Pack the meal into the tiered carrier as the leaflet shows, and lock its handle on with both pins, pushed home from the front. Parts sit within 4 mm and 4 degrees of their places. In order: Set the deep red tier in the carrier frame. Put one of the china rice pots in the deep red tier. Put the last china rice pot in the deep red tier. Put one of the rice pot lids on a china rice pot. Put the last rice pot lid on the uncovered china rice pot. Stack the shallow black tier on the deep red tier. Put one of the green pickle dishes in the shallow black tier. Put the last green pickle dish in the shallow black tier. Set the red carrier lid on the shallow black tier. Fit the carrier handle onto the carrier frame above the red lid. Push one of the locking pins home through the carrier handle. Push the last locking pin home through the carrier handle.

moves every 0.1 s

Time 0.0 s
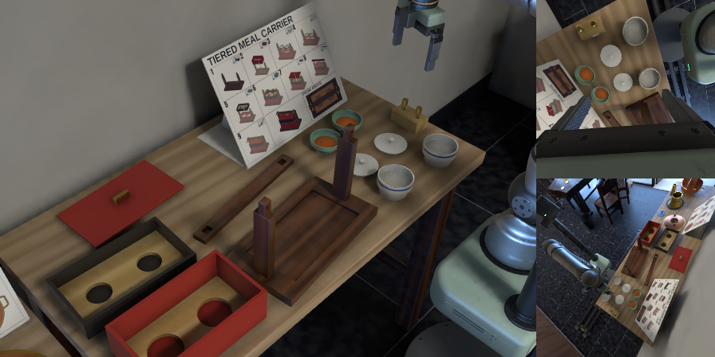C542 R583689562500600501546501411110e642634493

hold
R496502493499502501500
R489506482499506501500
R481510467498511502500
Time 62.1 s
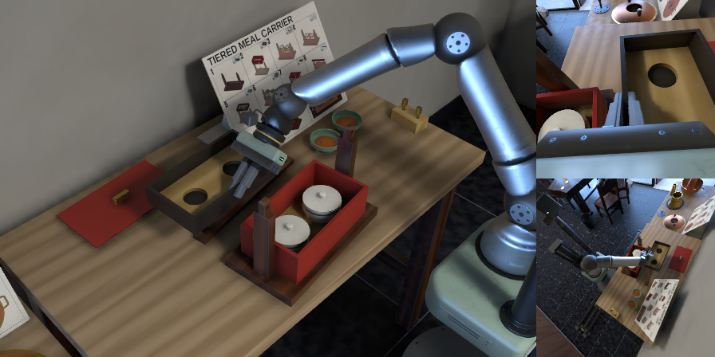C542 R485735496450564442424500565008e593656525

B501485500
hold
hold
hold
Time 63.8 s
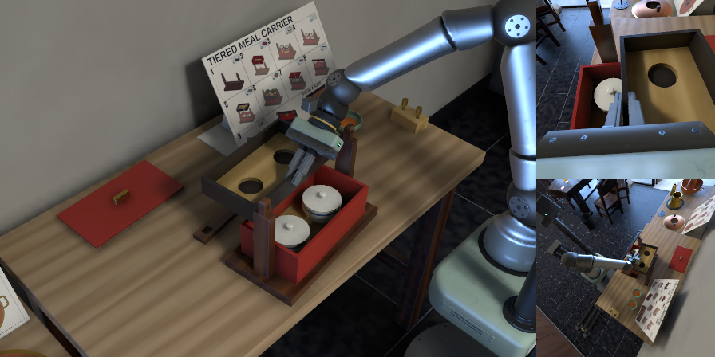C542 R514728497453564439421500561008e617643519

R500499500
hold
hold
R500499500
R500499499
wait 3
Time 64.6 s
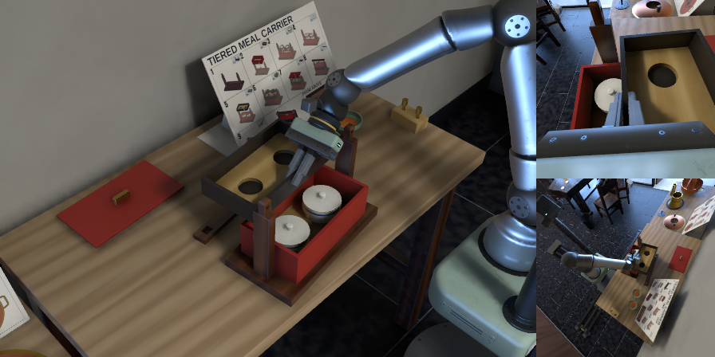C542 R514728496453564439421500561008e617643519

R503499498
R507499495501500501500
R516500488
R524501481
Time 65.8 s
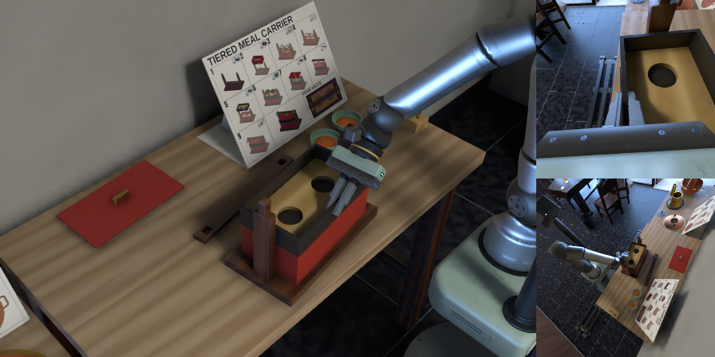C542 R535733480453564439421500561008e629636501

hold
hold
R500499501
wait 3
R500500500500500500514
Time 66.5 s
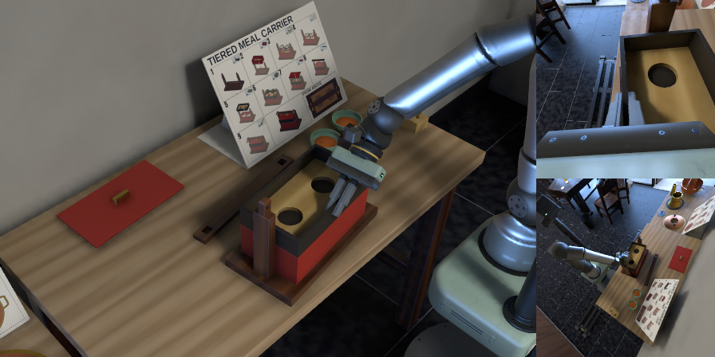C542 R535734480453564439421500561008e629636502

hold
hold
hold
hold
hold
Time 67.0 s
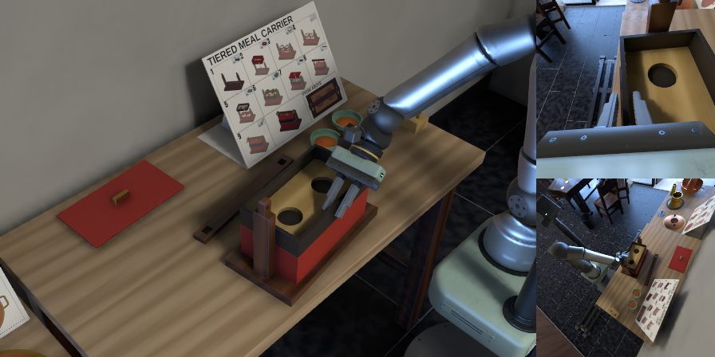C542 R535734480453564439421500561022e629636502

R502494502
R504487505
R505480507
R506473511500501500500
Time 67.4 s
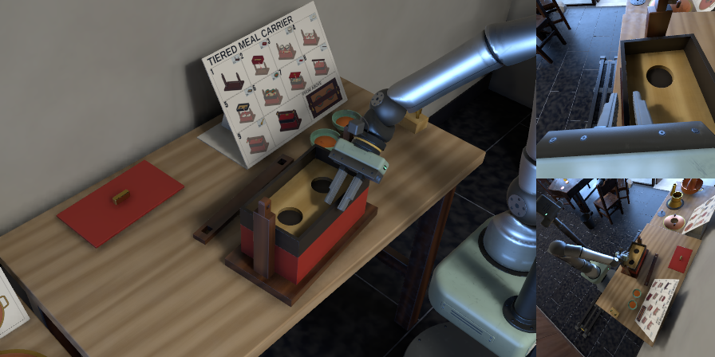C542 R536728482453564439421500561022e632635497

R508466521500505501500
R508462532499508501500
R506463543499512500500
R505467552499515500540
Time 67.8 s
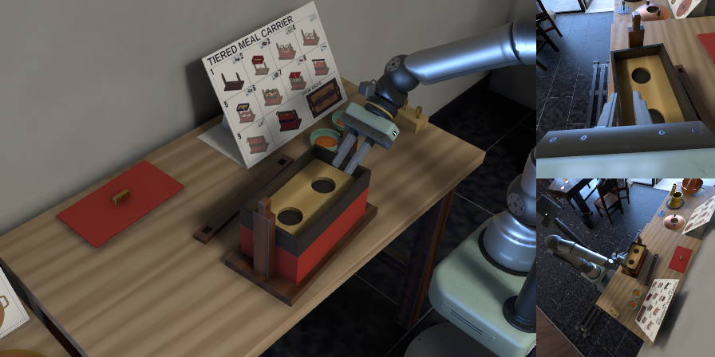C542 R539712496445564446429499571022e639635484

R505473557499518501540
R504479561499520501540
R504487563500522501538
R505493565500523501500
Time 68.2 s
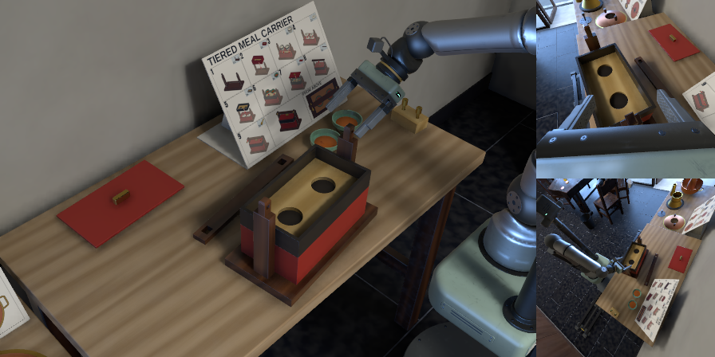C542 R541703522431562464453499588101e641635482

R507501566499522501500
R507508565499521501500
R508516562500518502500
R509522559501515502500
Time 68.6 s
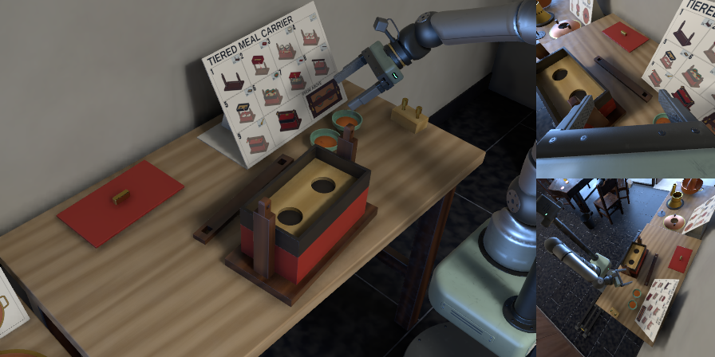C542 R544706550421560486482500598100e639634492

R510529556500512502500
R510534552500509502500
R511540548500505502500e499510553
R511543544500502502500e501514558
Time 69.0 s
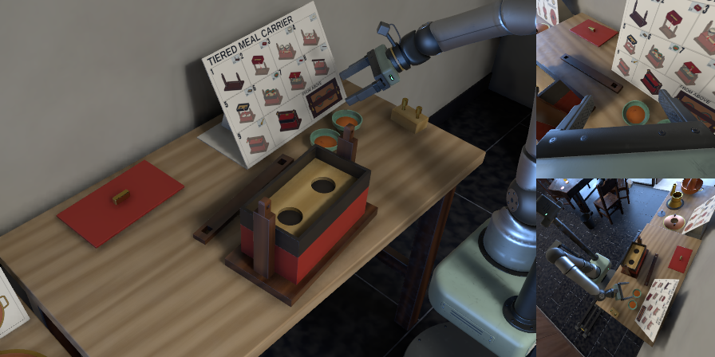C542 R548721574419558496495500600100e637637512

R512545541500500502500e502519558
R511548536501498501500e502524557
R513549534501498501500
R513547531500498500500
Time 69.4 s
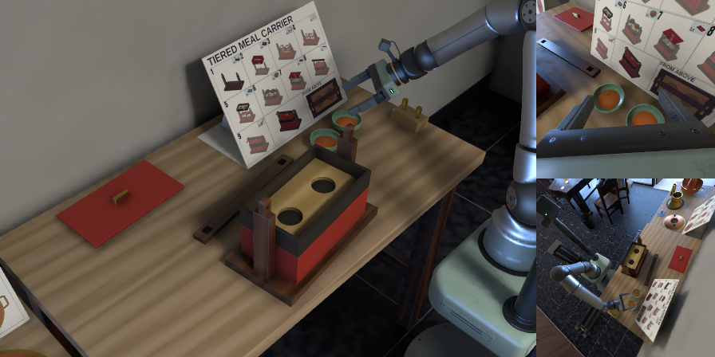C542 R553741591417556495494500600100e638647538

R511537523
R508525515500500500500
R505511507
hold
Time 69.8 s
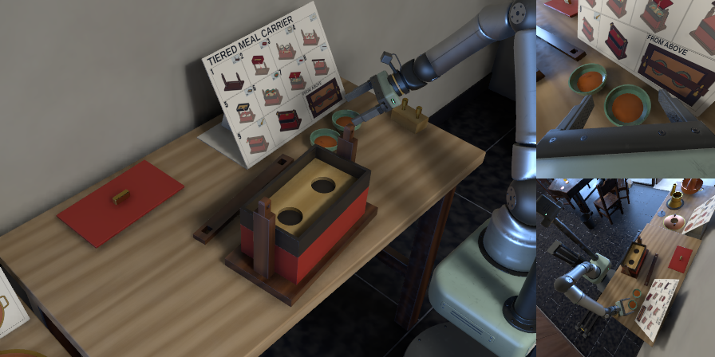C542 R557753598417556494492500600100e639655549

R500500499
hold
R499501500
R498505500
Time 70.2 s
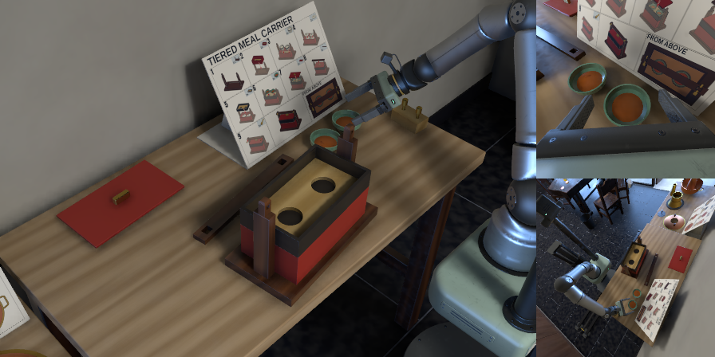C542 R557753598417556494493500600100e639655549

R496511500
R495516499
R495518499
R496515500
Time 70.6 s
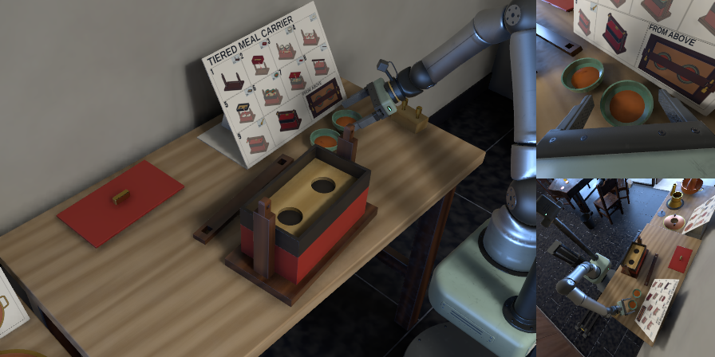C542 R555759598417556494492500600100e638658553

R497509500
hold
R500501500
hold
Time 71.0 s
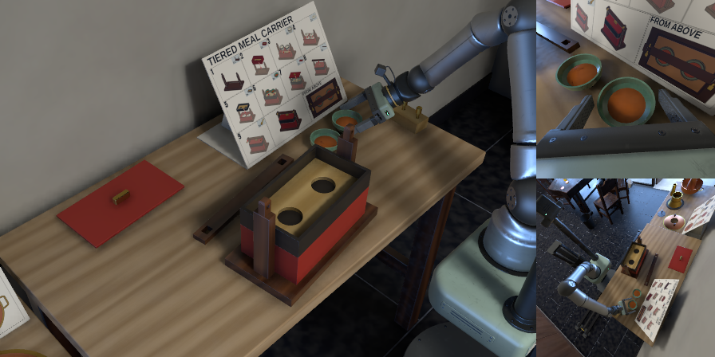C542 R554762598417556494493500600100e637660555

R500500500500500500460
R500500500500500500460
R500500500500500500460
R500500500500500500490
R500500500500500500490
R500500500500500500490
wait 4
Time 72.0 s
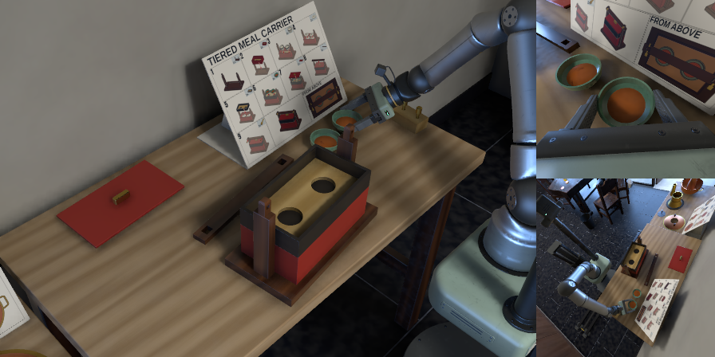C542 R554762598417556494493500600083e637660555

R500493500
R498483499500501500500
R494469495500504500500
R488458490500506500500
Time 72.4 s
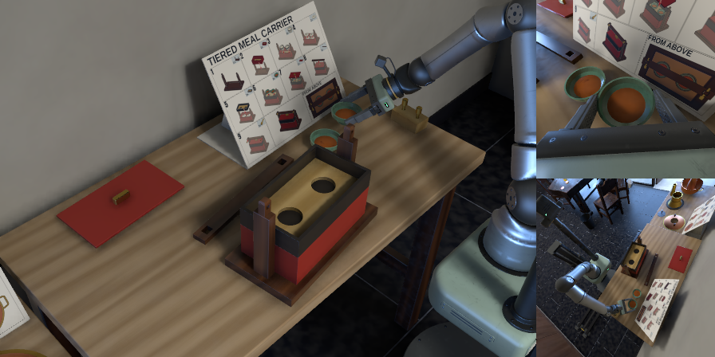C542 R552752597417556497497500600083e637655549

R483454485500506500500
R480455482500507500500
R478458478500508500500
R477461474500508500500
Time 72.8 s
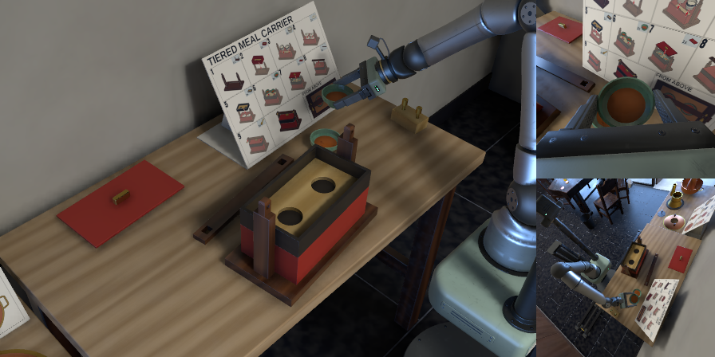C542 R545735589417556505506500600083e635644531

R477464472500510500500
R476466469500511501500
R476469466500513501500
R476473465500514500500
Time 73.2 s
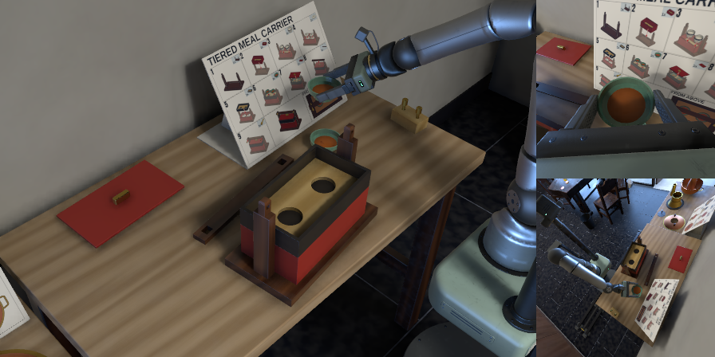C542 R533719573420556522526500596083e634637510

R477476462500515500500
R478479461500516500500
R482484462500515500500
R485489464500514500500
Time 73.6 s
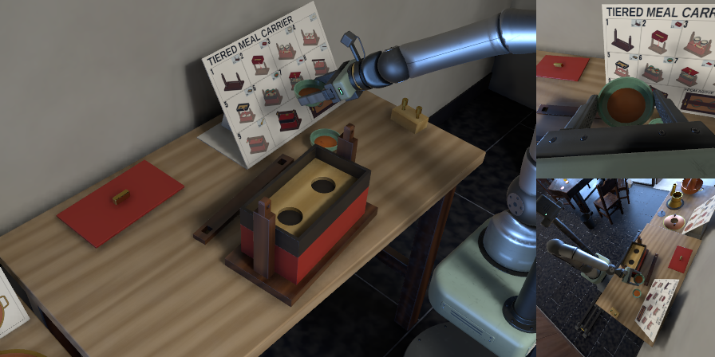C542 R525711557427556539548500588083e636635494

R486492462500514500500
R486494456501515500500
R489497452501515500500
R494502450500515500500
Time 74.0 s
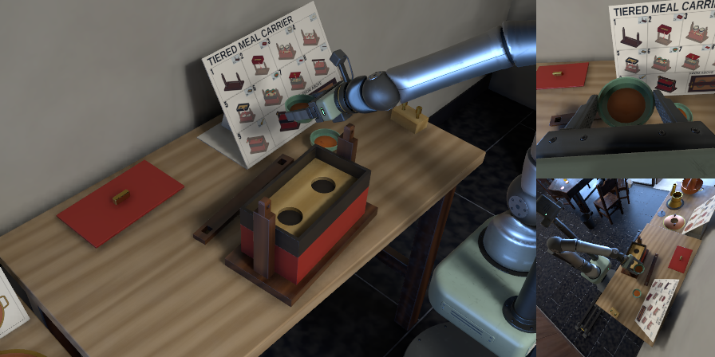C542 R520709537438556555566500575083e636635489

R500507450500514500500
R505512451500512500500
R513515455500510500500
R521518459500508499500e491501506
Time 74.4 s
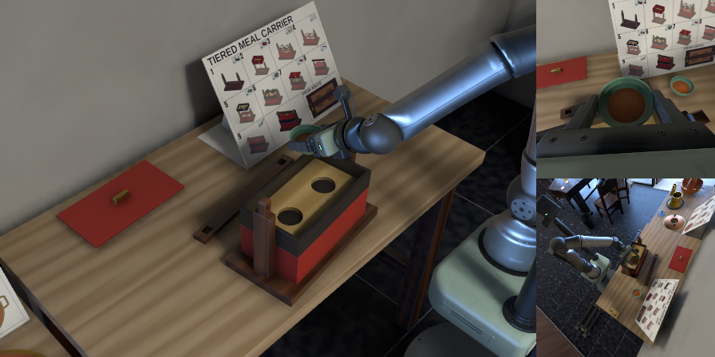C542 R524714515448555565578500562083e631635492

R524516467500505499500
R520512480
R514507489500501500500
hold
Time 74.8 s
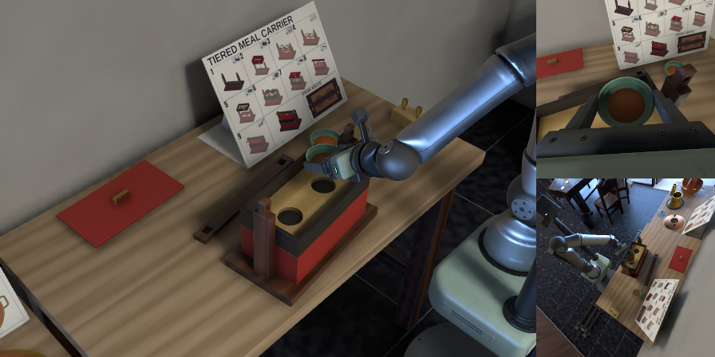C542 R532719507451555567581500559083e632635490

hold
hold
hold
R500505500
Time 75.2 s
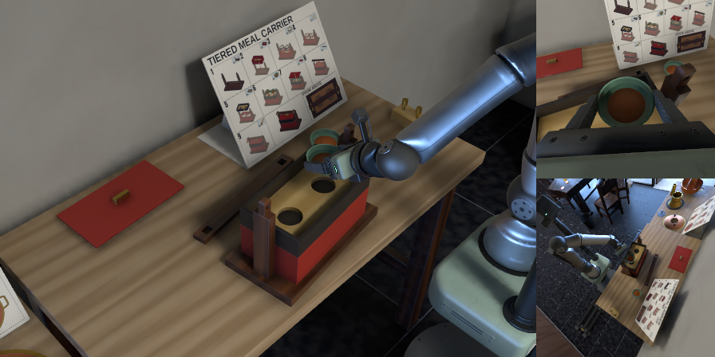C542 R531719507451556567581500559083e632635490

R500511500
R500521501
R500528500
R499527500
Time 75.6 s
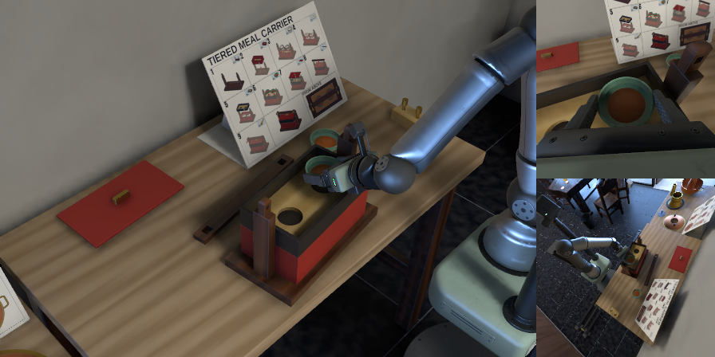C542 R531729507451556567581500559083e623637498

R500521500
R501513500
R500507500
hold
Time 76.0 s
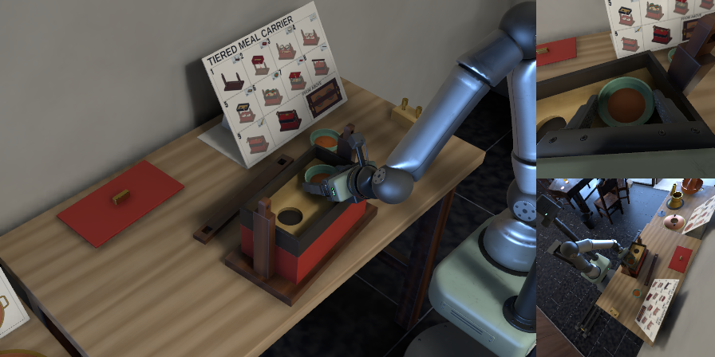C542 R531734508451555567581500559083e616639503

hold
R500501500500500499510
R500501500500500499509
hold
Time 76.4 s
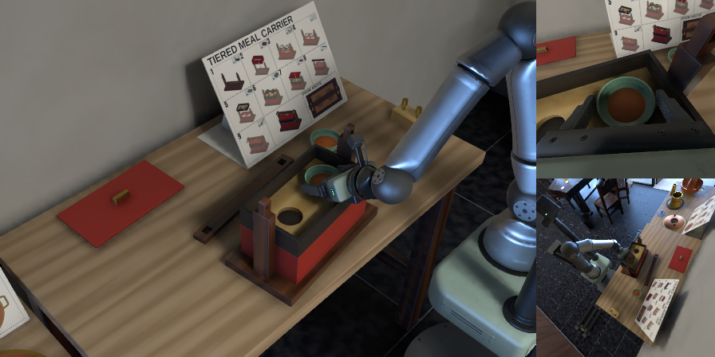C542 R531734507451556567581499559092e616639503

hold
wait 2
R502494498
R504487495
R506480492
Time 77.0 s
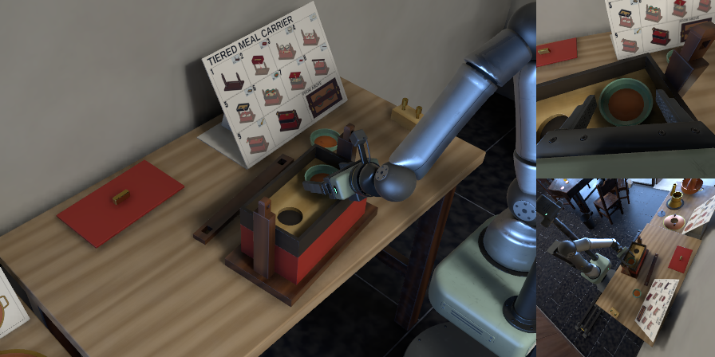C542 R533730506451556567581499559092e619638501

R506474492
R509465494499499500500
R512460498499498500500
R514460509500497500500
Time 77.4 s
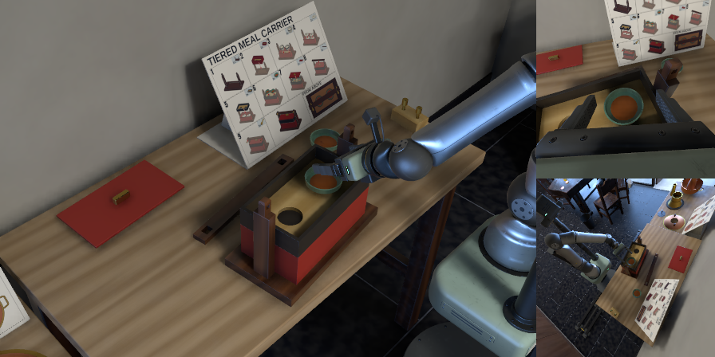C542 R537715505450556566579500561092e640635481

R514463523500496500508
R515470538499495500500
R515478549499495499500e527502504
R513490556499494499500e515499514
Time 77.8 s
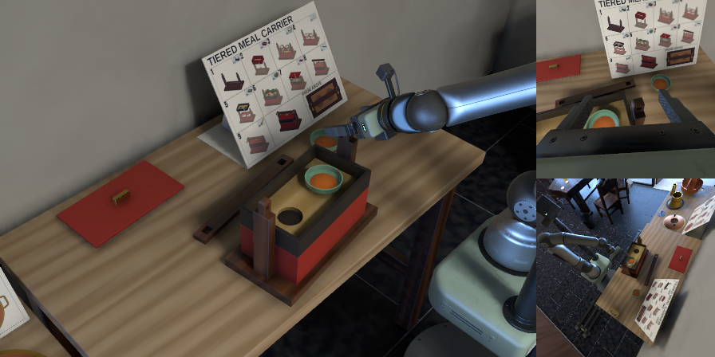C542 R543703523445558561574500567100e658637470

R511500558500492499500
R510509558500491499500
R508517556500490500500
R506524553500489500500
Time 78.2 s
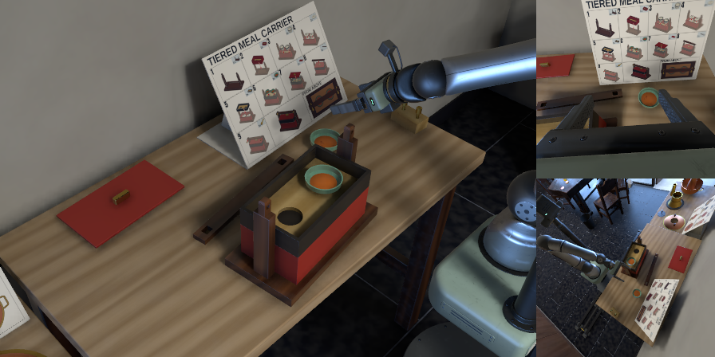C542 R546708547437558552564500577100e657636477

R504530549501488500500
R502535543501489501500
R502536536500490501500
R500540533500490501500
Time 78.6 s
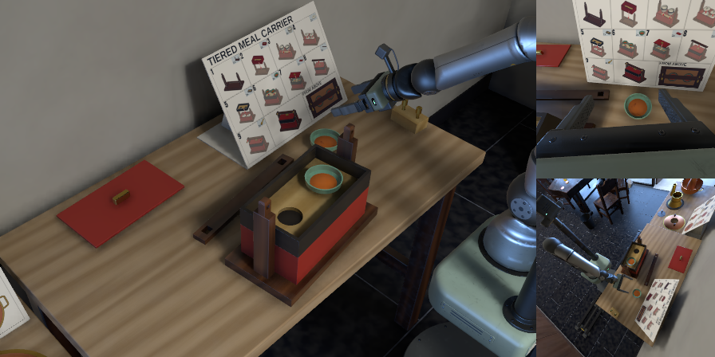C542 R547723565429558540549500587100e642634489

R496547529501490501500
R493553524501491501500
R491555518500492501500
R489546511500494500500
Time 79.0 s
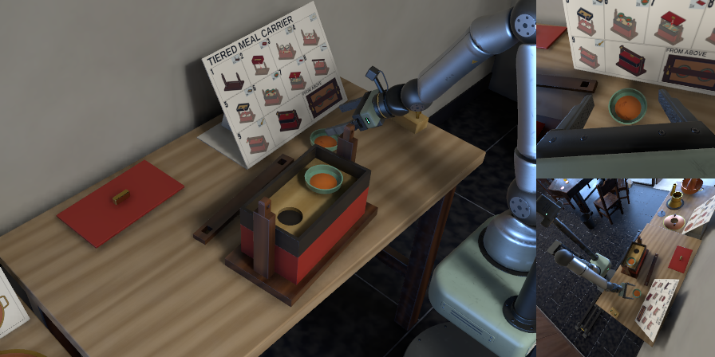C542 R543747575423557531537500593100e625639514

R490533505501497500500
R494517501501498500500
R497506501500499500500
R500500500
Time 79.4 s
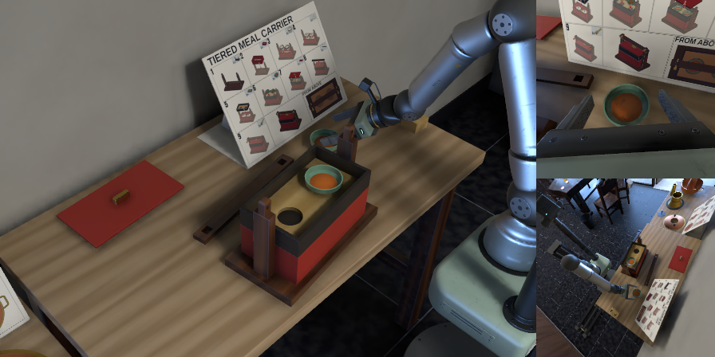C542 R541753576423556529535500594100e618644523

R500500499
hold
R499504500
R498509501
R496514502
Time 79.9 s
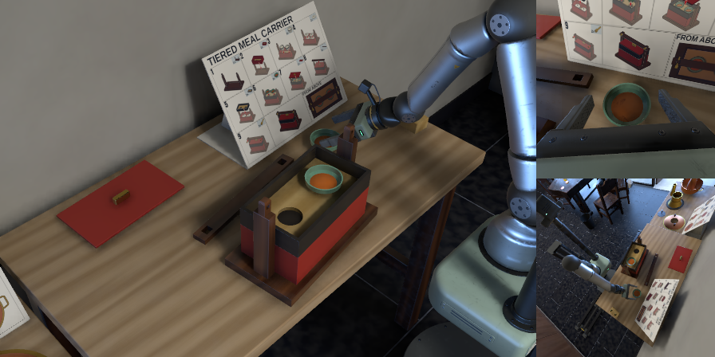C542 R540755576423556529535500594100e617644524

R495518502
R495516502
R497511501
R499506500
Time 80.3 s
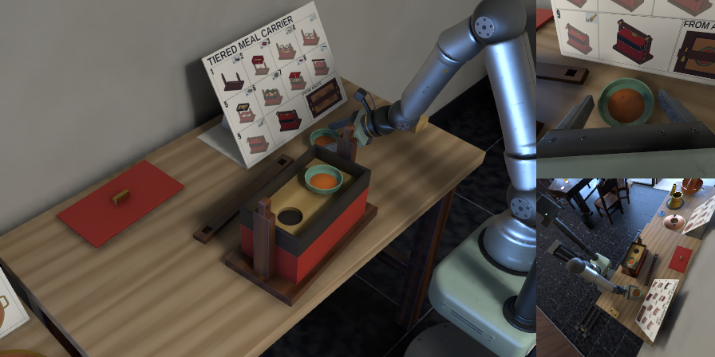C542 R539762577423556529535500594100e612648529

hold
hold
R500500500500500500460
R500500500500500500460
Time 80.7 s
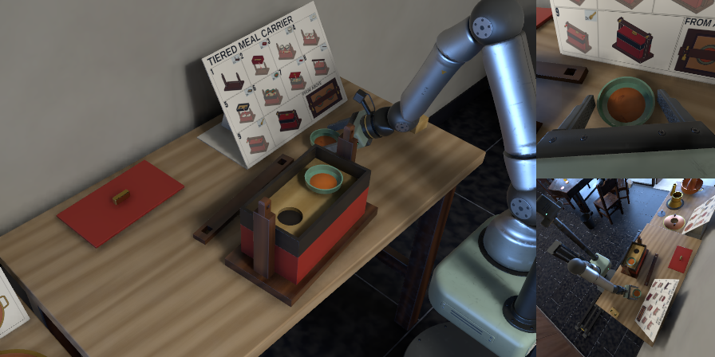C542 R539762577423556529535500594082e612648529

R500500500500500500460
R500500500500500500490
R500500500500500500490
R500500500500500500490
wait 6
R499495500
R497487499
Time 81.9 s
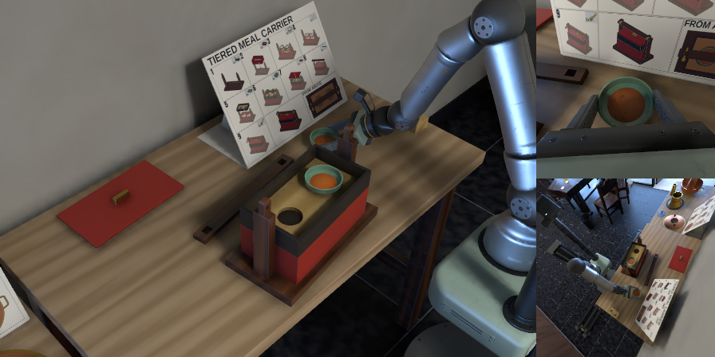C542 R538761577423556529535500594082e612648529

R490474496
R483464491500499500500
R478459486500498500500
R476457482500497500500
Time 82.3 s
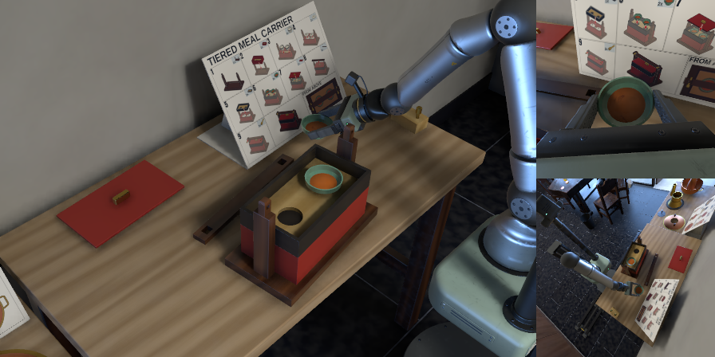C542 R530745572422556527533500594082e618642519

R476458479500496500500
R477460476500496500500
R477462471500496500500
R478463467500496501500
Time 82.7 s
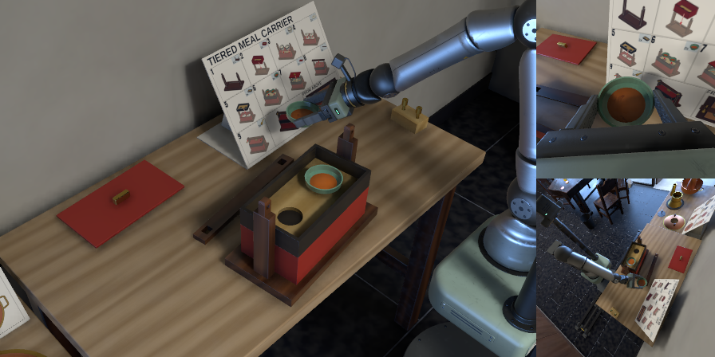C542 R520727560421557523528500596082e625638509

R480467464
R482470462
R483474458
R486478458500501500500
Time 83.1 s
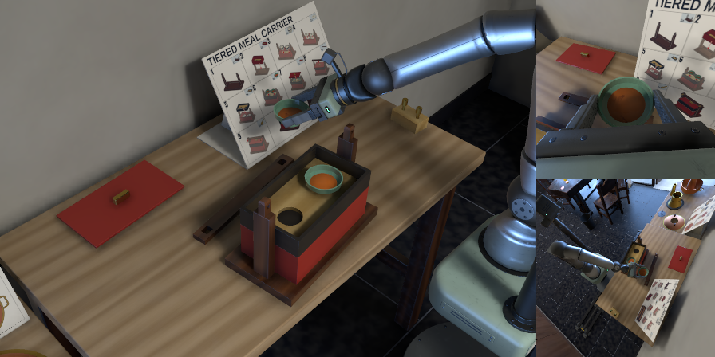C542 R513715542420556522527500596082e630636499

R489484464500502500500
R493490473500503500500
R496496483
R498497489500501500500
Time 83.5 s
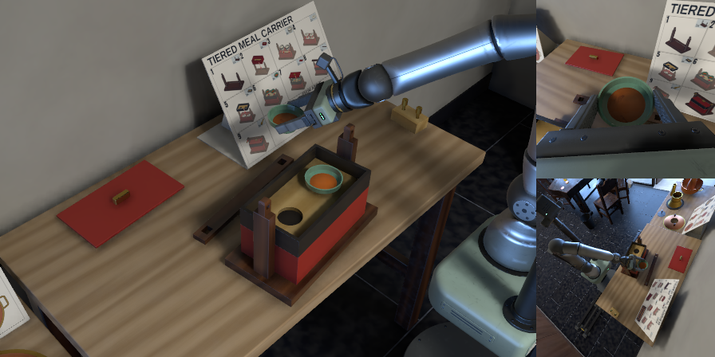C542 R510711532421557525530500595082e633635494

R499498490500501500500
R498498486500502500500
R497497474500504500500
R496497461500506501500
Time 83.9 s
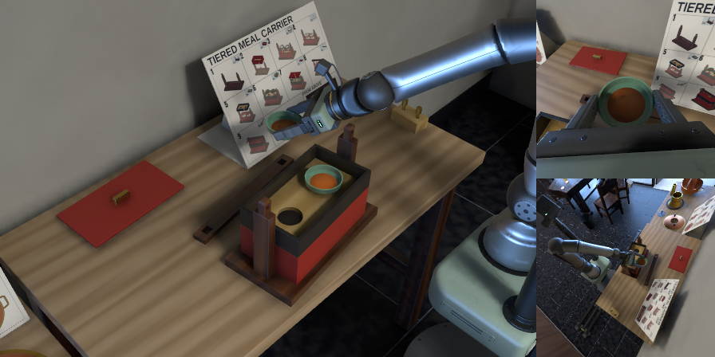C542 R509710523423557528534500594082e633635492

R497499453500508501500
R498502451500508500500
R501506450500507500500
R503510450500507500500
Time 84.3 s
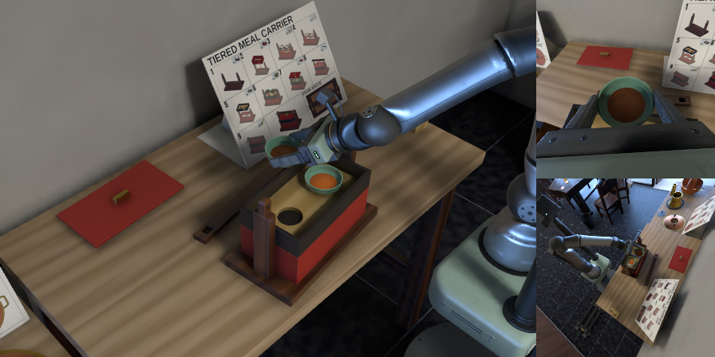C542 R509711501426556537545500589082e632635490

R505514451500506500500e483503497
R505517455500504500500
R505515466
R504511480
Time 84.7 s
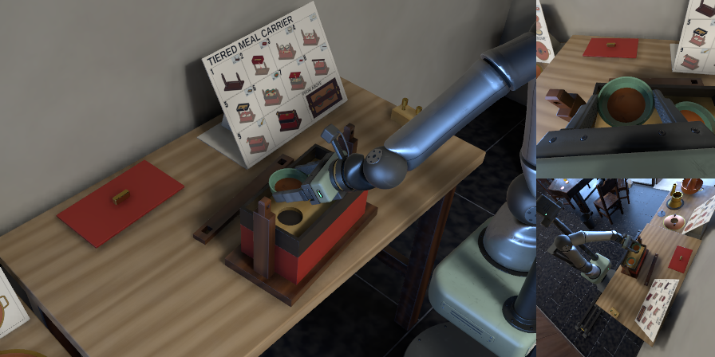C542 R512718484428556541550500587082e625636489

R503506491
R501502497
hold
hold
R500504500
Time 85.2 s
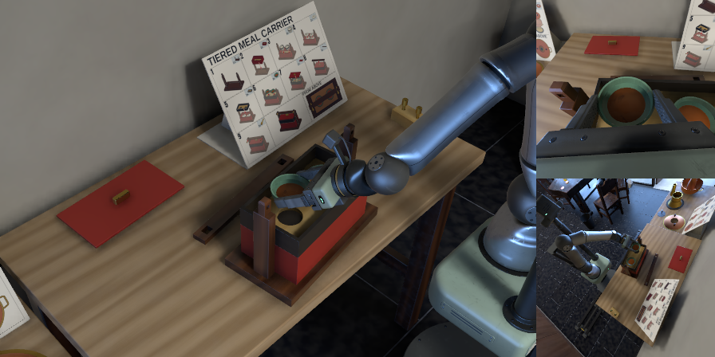C542 R512719482428556541549500587082e624636489

R500510500
R500521500
R500529500
R500527500
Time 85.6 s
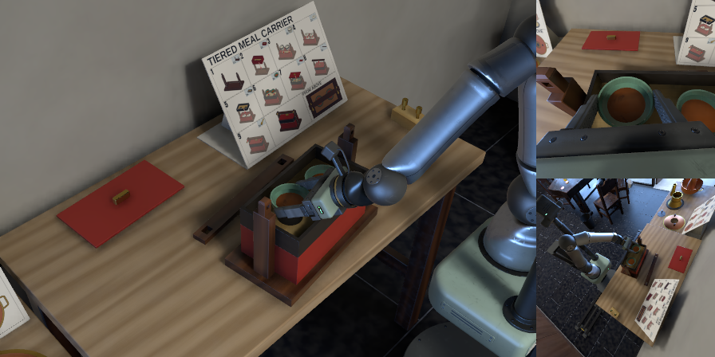C542 R512727482428556541549500587082e618638490

R500519500
R500512500500500499500
R500507500
hold
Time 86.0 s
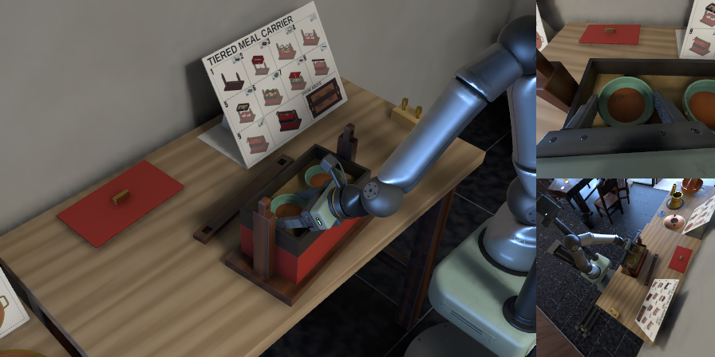C542 R512733482428557541549500587082e613639491

R500501500
hold
hold
R500501500500500500510
hold
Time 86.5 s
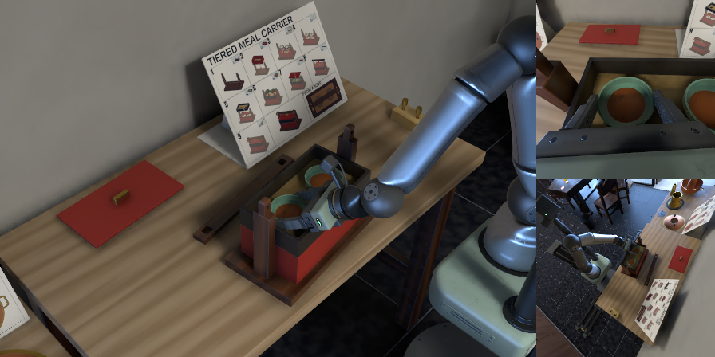C542 R512734482428556541549500587093e612639491

hold
hold
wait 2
R502494499
R505487498
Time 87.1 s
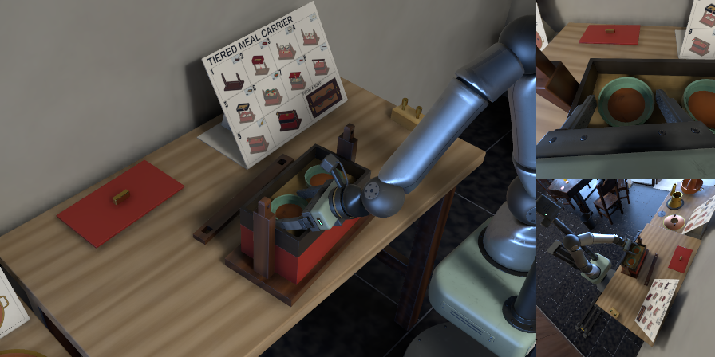C542 R513732482428556541549500587092e613639490

R508481496
R507480496
R498484504500501500500
R487490515
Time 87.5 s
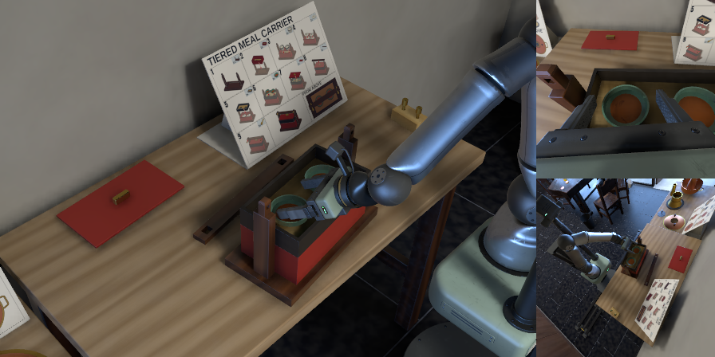C542 R513724483429556541550500587092e621637489

R474493528500501500500
R464494538500502500470
R458499544500503500500
R457502544500503501500
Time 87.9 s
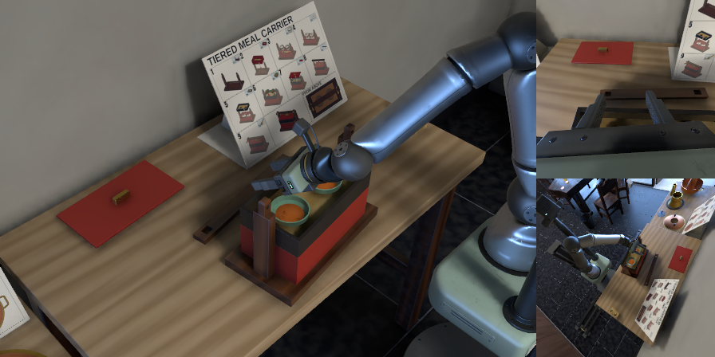C542 R497723499430557544553500585062e612640494

R456505544501504501500
R456509544501504501500
R457513543500504501500
R457517542500504501500
